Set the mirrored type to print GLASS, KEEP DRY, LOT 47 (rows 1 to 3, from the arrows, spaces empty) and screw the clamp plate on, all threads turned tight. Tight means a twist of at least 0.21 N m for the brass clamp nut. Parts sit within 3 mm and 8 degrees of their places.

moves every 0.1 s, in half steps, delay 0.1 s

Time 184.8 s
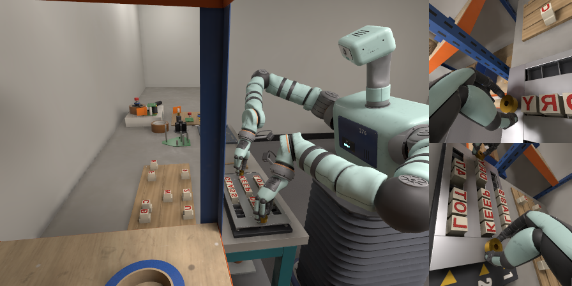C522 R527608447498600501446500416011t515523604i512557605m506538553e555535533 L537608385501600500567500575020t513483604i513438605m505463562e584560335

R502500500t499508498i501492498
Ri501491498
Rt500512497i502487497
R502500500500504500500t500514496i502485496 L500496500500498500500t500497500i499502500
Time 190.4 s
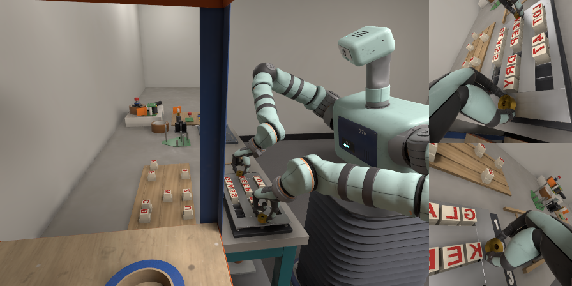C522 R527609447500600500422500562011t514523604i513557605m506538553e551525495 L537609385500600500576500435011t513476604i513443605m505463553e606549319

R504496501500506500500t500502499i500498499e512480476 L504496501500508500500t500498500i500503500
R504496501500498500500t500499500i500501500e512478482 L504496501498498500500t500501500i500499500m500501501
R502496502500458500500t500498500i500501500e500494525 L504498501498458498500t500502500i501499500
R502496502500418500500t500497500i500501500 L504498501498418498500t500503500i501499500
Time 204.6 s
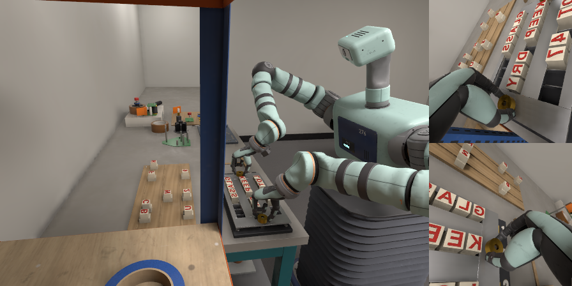C522 R527609447501600500410501544011t513523604i514556605m506537555e551525502 L537609385501600499588499452010t513476604i512443606m506464556e604548320

R504496501502526500500t501506499i500492498m500500498 L502496500502526500500t499500500i501508499m500499499
R503496503500506500500t501505499i501492498m500501498 Lt499498499i501508498m500499501
Rt501506499i501491498 L503496503t499497499
Lt499498499i501507498
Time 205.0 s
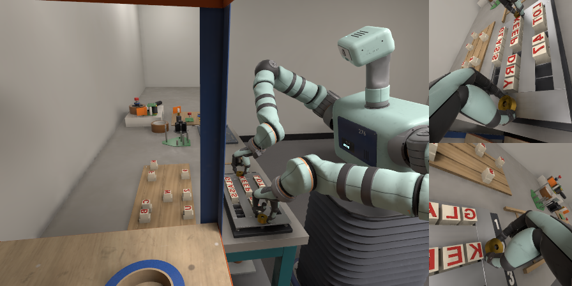C522 R527609447500600500422500562012t513522604i513556605m506538553e553522493 L537609385500600500576500435013t513478604i512443606m506463554e606549319

R504496501500504500500t500503499i500496499 L504496501500504500500t500499500i501503500
R504496501500508500500t500499500i500501500m500499501e506492485 L504496501500508500500t500501500i500500501m500500499
R504496501500476500500i500501500e499498512 L504498501500476498500i500499500
R504496501500432500500t500498500i500502500 L506500501498432498500t500502500i500499499
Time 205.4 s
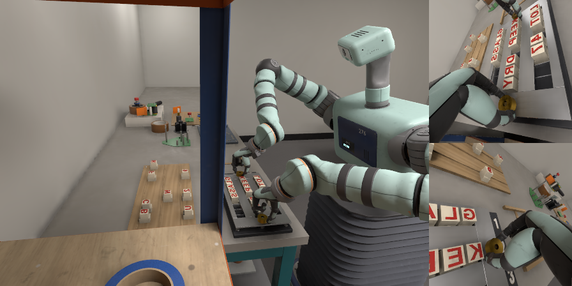C522 R527609447500600500422500563013t513522604i512558606m506538553e554521491 L537609385500600500576500435014t513478604i512442607m506463555e606549319

R502498502500404500500t500497500i500501500 L503498505498404500500t500503500i500499499
R502498502498394500500t500496500i501501500 L499496504500392502500t500505500i500497499
R502498502498392500500i501501499 L498496502500390502500t500503500m500501504
R502498500498390502500 L500496502500390502500i501498500m499500505
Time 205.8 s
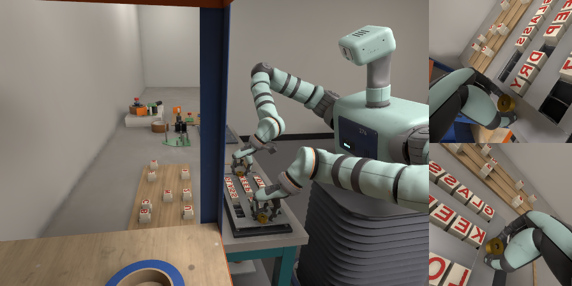C522 R527609447501600501400501496017t513519604i512561606m506537554e551526509 L537609385501600500600499501019t513482604i512438605m506463554e601548322

R502498502498392502500i500501500m500500502 L502496502498392500500i501501500m499500505e421474568
R502498502498394500500m500500504 L502496502498392500500m500500505
R502496502498418500500m500500505 L502494502498418500500
R500494500498460502500m500500505 L502494500498460500500m500500503
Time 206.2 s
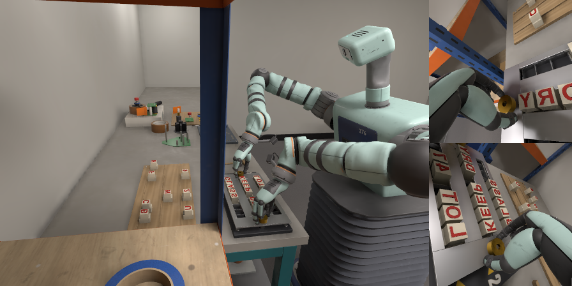C522 R527609447500600501433501426019t513518604i513562606m506537556e554533529 L537609385500600501570500571020t513483604i513438605m505463560e586543335

Rm500500505
hold
hold
R502498500500494498500t499504501i500494500 L502498500500494500500t500496500i500505500
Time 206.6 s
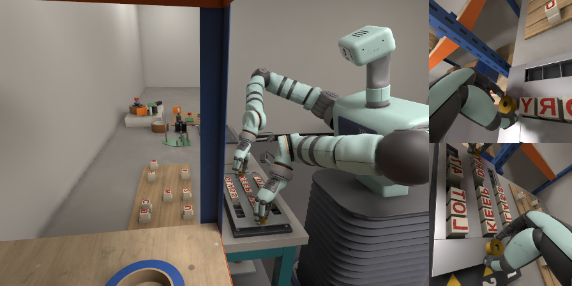C522 R527609447499600500440500420019t513518604i513562606m506537562e555533532 L537609385500600500563500578019t513483604i513438605m505463562e583541340

R502498500500486498500 L502498500500486500500
R502496500500484500500e499494496 L504498501500484500500i500505500
Rt500503499i500495499 Lt500497501
R504498501500530500500t501508497i501490497m500500498 L502496500500528500500t500494499i500507498
